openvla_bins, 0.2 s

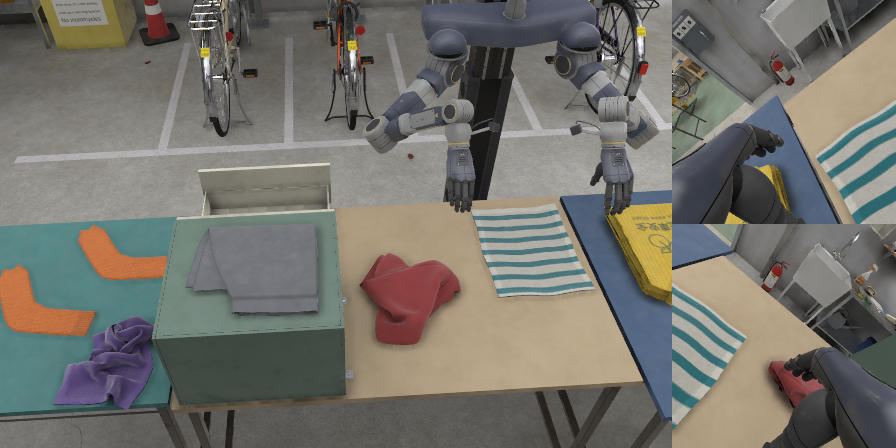R 364 -87 1726, 2 70 71, 6 71 -70, 96, tips 15 -12 123, 21 106 124, 4 106 125, -13 107 122, -28 104 102. L 730 -76 1649, 2 70 71, -6 -71 70, 96, tips 15 12 123, 21 -106 124, 4 -106 125, -13 -107 122, -28 -104 102. Base. Camera 2181, -2 -70 -71

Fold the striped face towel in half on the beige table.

128 128 128 128 128 128 255 128 128 128 128 128 128 128 128 128 128 128 128 128 128 128 128 128 128 128 128 128 255 128 128 128 128 128 128 128 128 128 128 128 128 128 128 128 136 140 126
